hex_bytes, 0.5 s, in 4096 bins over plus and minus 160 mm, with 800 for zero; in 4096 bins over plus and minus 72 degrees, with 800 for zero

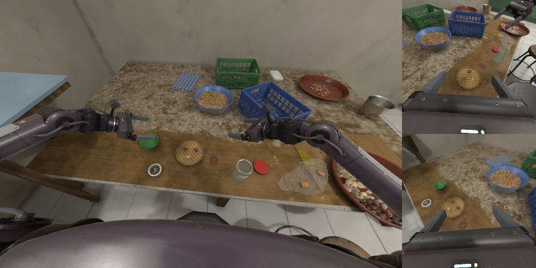R 172 459 393, -58 58 58, 71 0 70, 110. L -233 453 387, 74 57 35, 42 0 -91, 110. Base. Head 5 52. Camera 781, 0 79 61, 100 0 0

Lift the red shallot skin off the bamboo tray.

6497FC93480080080000064780192D800800800000800800800800800
